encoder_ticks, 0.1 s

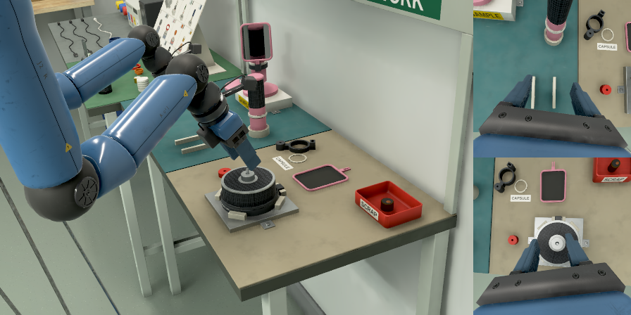R joints -38 1 105 -12 -81 -155, 464 26 111, 45 9 -89, 20 -98 0, 52. L joints 26 -6 109 16 -79 146, 474 336 96, 48 -7 -87, -14 -99 0, 76. Torso joints 755. Base. Camera 119 -891 616, 30 84 -46, 92 -38 -8
1616,2062,3239,1912,1122,288,52,2338,1982,3287,2231,1152,3715,76,755,0,0,2048

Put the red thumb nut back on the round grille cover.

1597,2132,3197,1933,1033,263,52,2339,1983,3285,2231,1152,3714,76,755,0,0,2048
